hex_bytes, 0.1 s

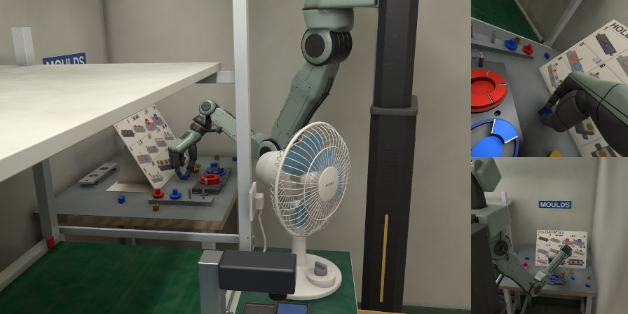R -212 548 1710, -5 100 -3, -85 -6 -52, 3, tips 19 39 149, 22 70 150, 8 52 86, -13 48 76. Base. Camera 1371, -1 27 96, 100 3 0

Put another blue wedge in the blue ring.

80A7F37AA8017FF81CFFF8008008007FD7F07F78008007EF8008007F0800800800
